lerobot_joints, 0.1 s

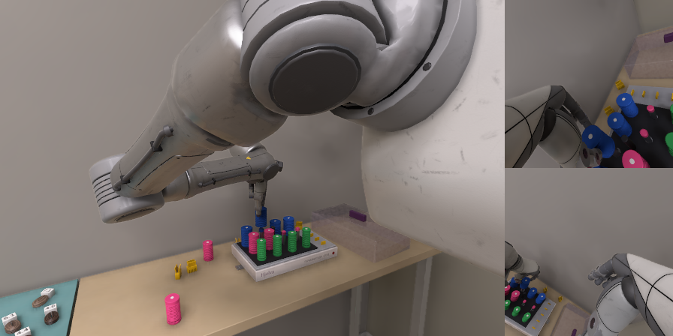R joints 91 72 -46 122 -95 99 -111, 485 -180 530, 0 0 -100, 100 0 0, 104, tips 9 -10 133, 25 112 135, 7 113 135, -11 113 131. L joints 53 33 -66 104 35 -63 46, 642 -1 152, 0 0 -100, -81 58 0, 19, tips 14 -25 134, 17 -73 135, 7 -48 68, -11 -47 60. Torso joints 826. Base. Camera -109 379 466, 88 -42 -21, -43 -90 -2
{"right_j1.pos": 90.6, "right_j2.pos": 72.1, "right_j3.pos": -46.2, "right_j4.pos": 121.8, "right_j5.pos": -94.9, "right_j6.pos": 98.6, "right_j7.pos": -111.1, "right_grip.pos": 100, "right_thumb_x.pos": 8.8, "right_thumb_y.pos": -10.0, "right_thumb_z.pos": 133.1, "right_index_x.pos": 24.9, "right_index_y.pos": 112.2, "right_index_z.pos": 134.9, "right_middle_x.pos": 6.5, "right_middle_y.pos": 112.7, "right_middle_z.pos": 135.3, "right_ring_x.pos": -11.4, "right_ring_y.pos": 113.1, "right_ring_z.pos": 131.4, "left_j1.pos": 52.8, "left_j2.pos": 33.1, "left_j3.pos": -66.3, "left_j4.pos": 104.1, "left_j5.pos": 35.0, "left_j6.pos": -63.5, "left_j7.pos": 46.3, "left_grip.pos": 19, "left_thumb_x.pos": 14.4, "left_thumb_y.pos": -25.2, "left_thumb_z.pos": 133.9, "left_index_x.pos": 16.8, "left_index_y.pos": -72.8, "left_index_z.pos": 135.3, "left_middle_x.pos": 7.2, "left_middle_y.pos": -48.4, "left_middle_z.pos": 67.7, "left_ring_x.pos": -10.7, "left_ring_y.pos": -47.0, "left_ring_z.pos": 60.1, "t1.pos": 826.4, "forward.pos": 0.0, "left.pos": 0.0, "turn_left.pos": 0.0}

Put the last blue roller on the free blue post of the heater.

{"right_j1.pos": 90.6, "right_j2.pos": 72.1, "right_j3.pos": -46.2, "right_j4.pos": 121.7, "right_j5.pos": -94.9, "right_j6.pos": 98.6, "right_j7.pos": -111.1, "right_grip.pos": 100, "right_thumb_x.pos": 8.8, "right_thumb_y.pos": -9.9, "right_thumb_z.pos": 133.1, "right_index_x.pos": 24.9, "right_index_y.pos": 112.2, "right_index_z.pos": 134.9, "right_middle_x.pos": 6.5, "right_middle_y.pos": 112.7, "right_middle_z.pos": 135.4, "right_ring_x.pos": -11.4, "right_ring_y.pos": 113.0, "right_ring_z.pos": 131.4, "left_j1.pos": 52.7, "left_j2.pos": 33.0, "left_j3.pos": -66.3, "left_j4.pos": 103.9, "left_j5.pos": 34.9, "left_j6.pos": -63.3, "left_j7.pos": 46.3, "left_grip.pos": 4, "left_thumb_x.pos": 15.3, "left_thumb_y.pos": -37.4, "left_thumb_z.pos": 131.2, "left_index_x.pos": 18.2, "left_index_y.pos": -60.9, "left_index_z.pos": 132.3, "left_middle_x.pos": 7.2, "left_middle_y.pos": -48.5, "left_middle_z.pos": 67.6, "left_ring_x.pos": -10.7, "left_ring_y.pos": -47.1, "left_ring_z.pos": 60.2, "t1.pos": 826.4, "forward.pos": 0.0, "left.pos": 0.1, "turn_left.pos": 0.0}
